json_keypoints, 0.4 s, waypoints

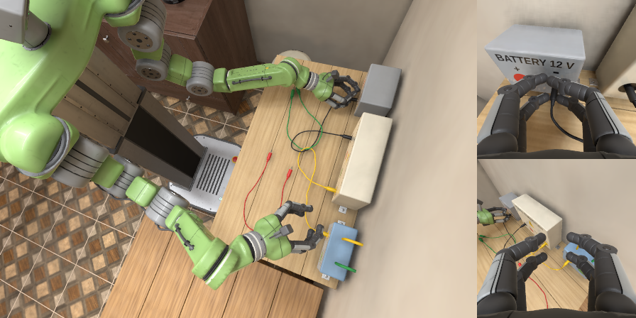R 642 -146 1151, 58 58 -58, 71 -71 0, 31, tips 18 -24 147, 18 24 146, -18 24 146, -18 -24 146. L 664 327 918, 88 11 -47, 12 -99 0, 0, tips 18 -7 136, 18 -22 146, -18 -19 146, -18 8 142. Base. Camera 629 -198 1847, -28 20 -94, 92 34 -20
{"right": {"points": [573.0, -215.7, 1220.5, 624.1, -128.0, 1151.4, 660.5, -164.4, 1151.4], "thumb": [18.4, -23.6, 146.6], "index": [18.4, 23.9, 146.3], "middle": [-18.4, 23.9, 146.3], "ring": [-18.4, -23.9, 146.3]}, "left": {"points": [558.7, 313.8, 973.6, 665.4, 316.7, 917.9, 663.0, 336.6, 917.8], "thumb": [18.3, -7.2, 136.1], "index": [18.4, -21.9, 146.5], "middle": [-18.4, -18.9, 146.2], "ring": [-18.4, 7.7, 142.0]}, "base": [0.0, 0.0, 0.000]}

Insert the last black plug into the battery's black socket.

{"right": {"points": [572.2, -215.6, 1220.9, 623.1, -127.7, 1151.9, 659.9, -164.5, 1151.8], "thumb": [18.4, -24.2, 146.8], "index": [18.4, 24.2, 146.3], "middle": [-18.4, 24.2, 146.3], "ring": [-18.4, -24.3, 146.3]}, "left": {"points": [550.9, 331.4, 974.0, 655.4, 305.5, 915.4, 655.7, 355.9, 915.2], "thumb": [18.3, 19.0, 144.9], "index": [18.4, -28.9, 146.5], "middle": [-18.4, -27.0, 146.2], "ring": [-18.4, 25.3, 145.4]}}
